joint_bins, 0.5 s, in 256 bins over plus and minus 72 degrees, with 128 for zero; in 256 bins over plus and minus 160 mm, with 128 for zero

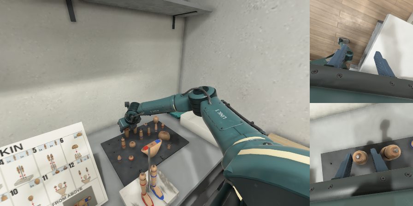R joints 93 44 -114 74 -105 41 42, 663 -314 66, 57 0 -82, 0 -100 0, 45. L joints 126 4 99 126 -114 -61 -25, 182 511 170, 1 0 -100, 99 10 1, 66. Torso joints 363. Base. Head -40 26. Camera 100 -59 523, 69 -58 -44, -64 -77 0

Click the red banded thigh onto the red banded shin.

128 128 128 128 128 128 128 0 128 128 128 128 128 128 128 152 128 128 128 128 128 128
